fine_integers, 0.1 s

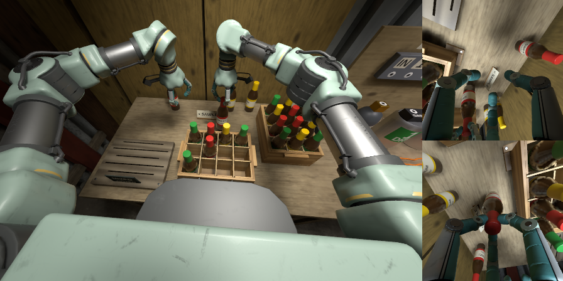R 613 -12 213, 0 0 -100, -70 71 0, 20, tips 0 -18 146, 16 9 145, -16 9 146. L 603 189 230, 25 2 -97, 56 81 16, 50, tips 0 32 147, 29 -17 146, -29 -16 146. Base. Camera 101 7 628, 57 4 -82, 7 -100 0
61253,-1241,21341,-11956,29032,-4,2047,0,-1815,14551,1625,874,14516,-1555,927,14556,60283,18862,23040,8833,27693,1422,4976,0,3249,14660,2881,-1665,14644,-2858,-1623,14620,0,0,0

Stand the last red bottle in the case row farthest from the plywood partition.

60558,-1483,28901,-11970,29033,-5,568,0,585,13151,-1375,-626,12417,1445,-873,12256,66582,22926,22224,7359,26874,1784,4936,0,3214,14709,2903,-1680,14683,-2878,-1622,14613,-4,-8,-1
